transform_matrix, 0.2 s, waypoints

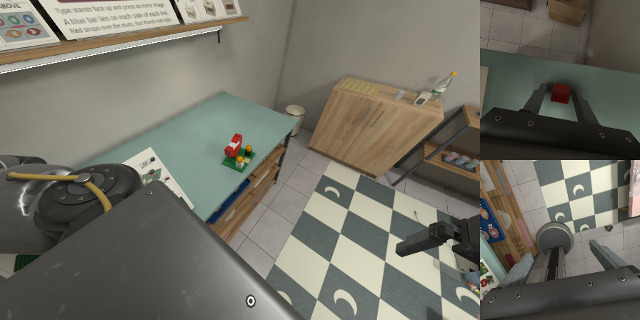R 346 -154 350, 0 0 -100, 0 -100 0, 110. L -169 733 19, -37 1 -93, 4 100 0, 52. Base. Head 40 47. Camera 111 75 646, 52 43 -74, 64 -77 1
right matrix: 1.000 0.000 0.003 0.346 0.000 -1.000 -0.001 -0.154 0.003 0.001 -1.000 0.350; gripper: 0.110
left matrix: -0.927 0.043 -0.373 -0.169 0.041 0.999 0.012 0.733 0.374 -0.004 -0.928 0.019; gripper: 0.052
base: 0.000 0.000 0.000
head: 0.698 0.819

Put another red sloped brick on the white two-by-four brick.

right matrix: 1.000 0.001 -0.001 0.346 0.001 -1.000 0.001 -0.154 -0.001 -0.001 -1.000 0.350
left matrix: -0.927 0.039 -0.373 -0.169 0.038 0.999 0.011 0.734 0.373 -0.004 -0.928 0.018; gripper: 0.006
base: 0.000 0.000 0.001
